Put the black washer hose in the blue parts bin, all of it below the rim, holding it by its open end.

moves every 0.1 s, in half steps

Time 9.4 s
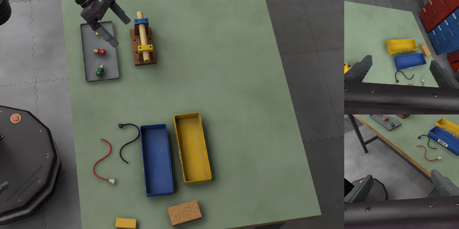C567 R392881362550559563583487446110e284856323 L482851462568559456475462411110e396837549

R498498501 L498498501
L497508486503502501500
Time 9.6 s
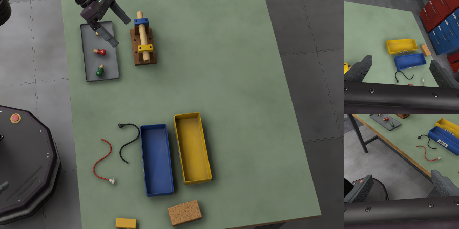C567 R392881362550559563583487446110e284856323 L482851462568559456475462411110e396837549

L495520465508506503500
R498500501 L493536440510508504500
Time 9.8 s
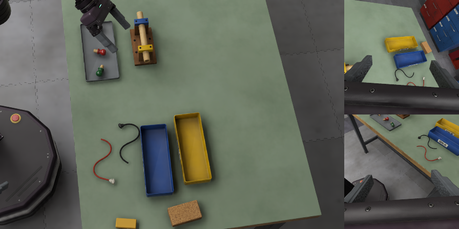C567 R392881362550559563583487446110e284856323 L481854457566561456473465410110e400835549

L494550419513510506484
L494560410516512507500
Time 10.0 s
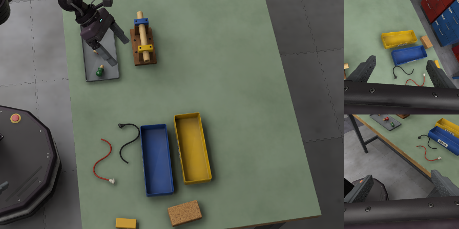C567 R392881362550559563583487446110e284856323 L481860447563565457470469410094e411833546

L494562410516512507482
L493564412516512507500
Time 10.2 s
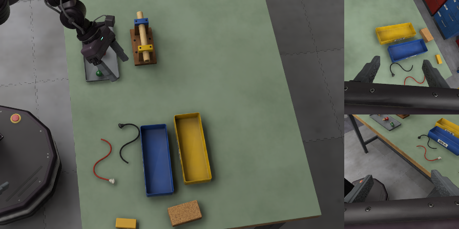C567 R393881362550559563583487446110e284856323 L481867437559569458467474409078e425832539

L494566414516512507481
L495568416515512505500
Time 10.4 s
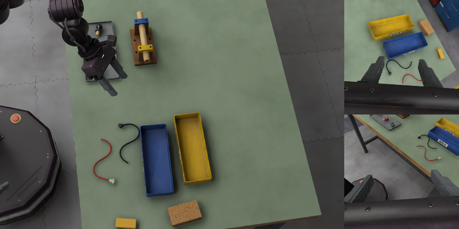C567 R393881362550559563583487446110e284856323 L480875428555573460464478410061e438835530

L494570421515512505481
L495574422516512507500e569536408
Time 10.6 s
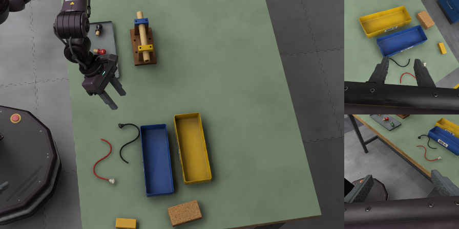C567 R393881362550559563583487446110e284856323 L480883419551577462460482410045e447840520

L498578425514512507482e551526413
L501582431513512506500e538522418
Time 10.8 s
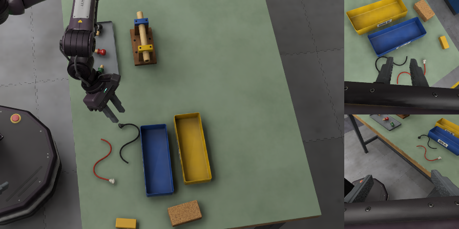C567 R393881362550559563583487446110e284856323 L480892411547580464456486411029e453843510

L503586436515512505500e532528423
L505588442516512507500e525534428
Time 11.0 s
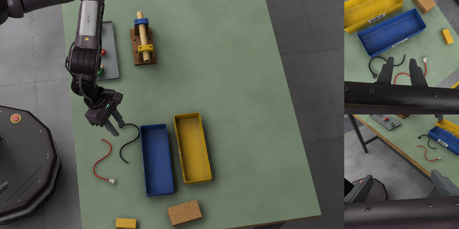C567 R393881362550559563583487446110e284856323 L481902403544584467452491413029e457846502

L506594450514512507500e515534436
L508596460514512507500
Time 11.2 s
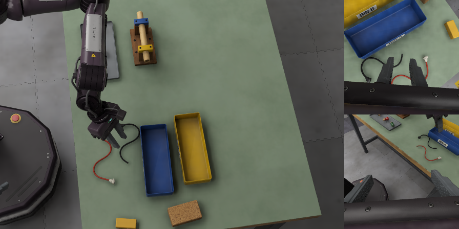C567 R392881362550559563583488446110e284856323 L482913398540587470449494414029e458850494

L510590470513512506500
L510576481512510504500
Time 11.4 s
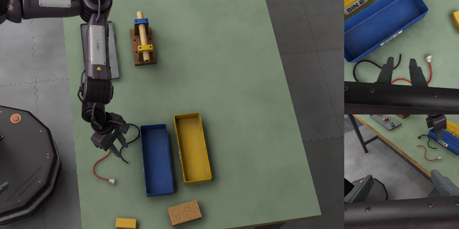C567 R393881362550559563583487446110e284856323 L483923395537589473445498417029e459853489

L507560491510508504500
L506536498506506504500
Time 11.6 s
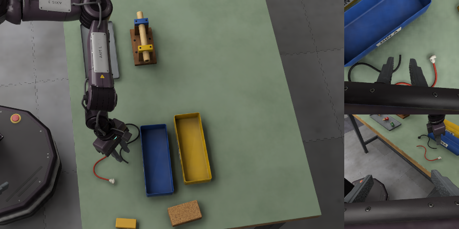C567 R393881362550559563583487446110e283856323 L484929394534591476443500418029e459856485

hold
hold
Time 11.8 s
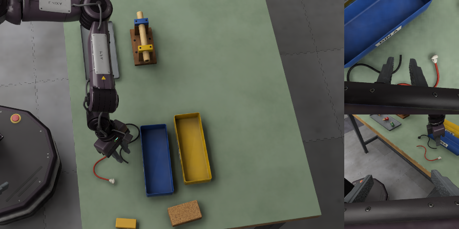C567 R393881362550559563583487446110e283856323 L484930394534591476442500418029e459856485

hold
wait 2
L498496501
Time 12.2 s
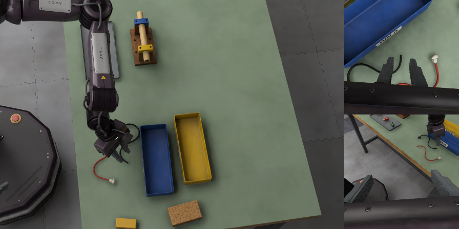C567 R392881362550559563583487446110e283856323 L484929394534591476442500418029e459856485

hold
hold
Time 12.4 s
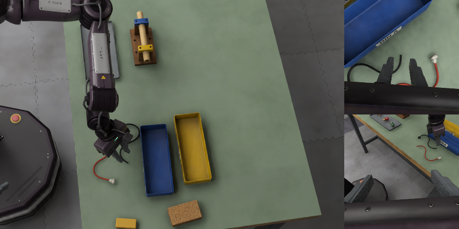C567 R392881362550559563583487446110e283856323 L484929394534591476442500418029e459856485

L499502503
L502518499
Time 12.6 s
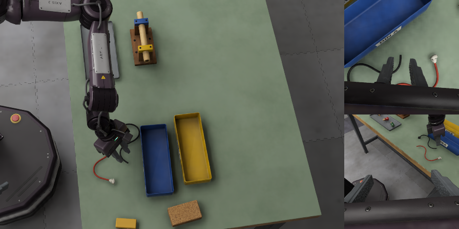C567 R392881362550559563583487446110e283856323 L484929394534591476442500418029e459856485

L507536497
L509544496
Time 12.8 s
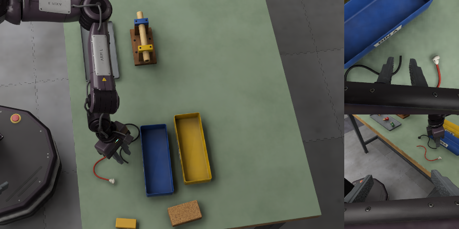C567 R392881362550559563583487446110e283856323 L485933393534591476442500418029e459857484

L507542497
L504532499
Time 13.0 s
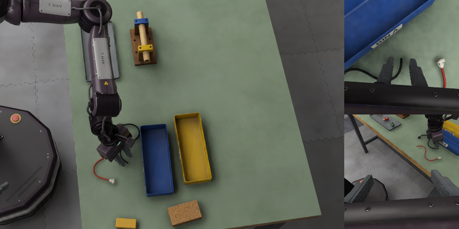C567 R393881362550559563583487446110e284856323 L486938393534591476442500418029e458859483

L502520499
hold
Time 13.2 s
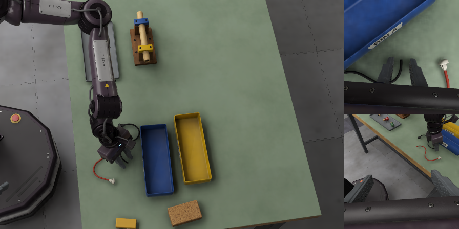C567 R393881362550559563583487446110e284856323 L486940392534591476442500418029e458860483

L501502502
hold
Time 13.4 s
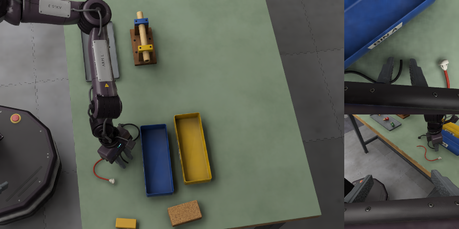C567 R392881362550559563583487446110e283856323 L486940392534591476442500418029e458860483

L501502502500500500495
hold
hold
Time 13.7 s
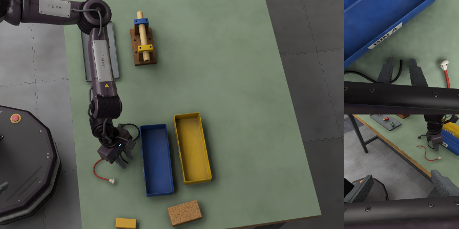C567 R392881362550559563583487446110e284856323 L486940392534591476442500418029e458860483

hold
L501502502500500500495
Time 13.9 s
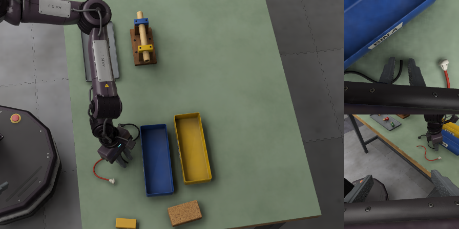C567 R392881362550559563583487446110e284856323 L486940393534591476442500418021e458860483

hold
L501502502500500500495
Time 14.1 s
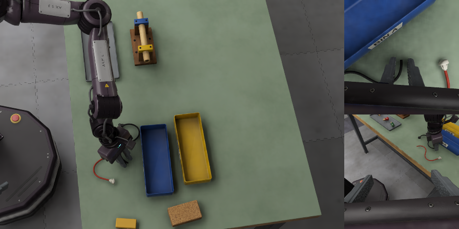C567 R392881362550559563583487446110e284856323 L486940392534591476442500418016e458860483

hold
L501502502500500500495
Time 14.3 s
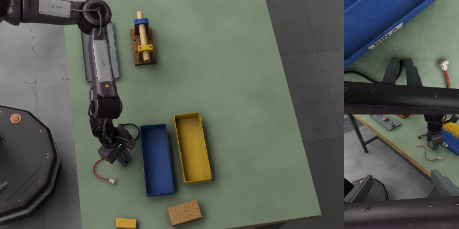C567 R392881362550559563583487446110e284856323 L486940392534591476442500418012e458860483

hold
L499502503500500500497
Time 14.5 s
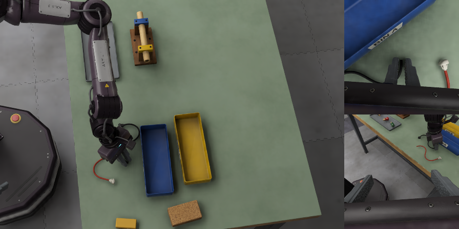C567 R392881362550559563583487446110e284856323 L486940392534591476442500418008e458860483

hold
L498502501500500500497
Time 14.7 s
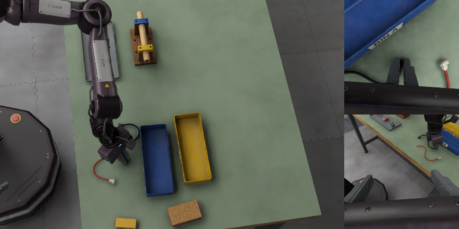C567 R392881362550559563583487446110e284856323 L486940393534591476442500418004e458860483

hold
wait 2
L499496503
